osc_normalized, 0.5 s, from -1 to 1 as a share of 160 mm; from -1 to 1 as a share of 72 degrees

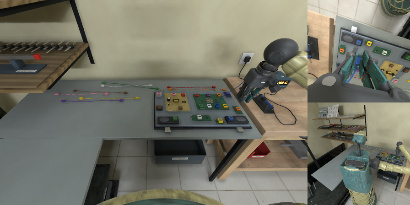R 519 -543 1076, 16 -3 -99, 21 98 0, 15. Base. Head -12 42. Camera 132 -21 1487, 72 -16 -67, -22 -98 0

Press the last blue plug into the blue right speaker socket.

[-0.070, -0.014, -0.507, -0.043, -0.188, -0.001, 1.00, 0.000, 0.000, 0.000, 0.000, 0.000]
